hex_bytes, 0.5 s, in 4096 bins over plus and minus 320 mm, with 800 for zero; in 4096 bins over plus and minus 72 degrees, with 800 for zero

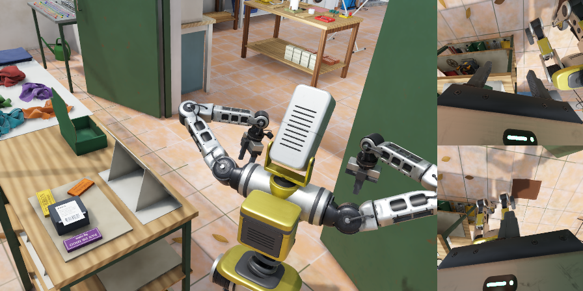R 560 870 1071, 0 100 0, 87 0 -49, 0. L 163 925 1292, -23 97 -8, 32 0 -95, 75. Base. Camera 1114, 3 55 84, 100 -6 0

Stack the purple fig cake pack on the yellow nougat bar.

800800800800800800FFE8008008008008008005096B480B7A4
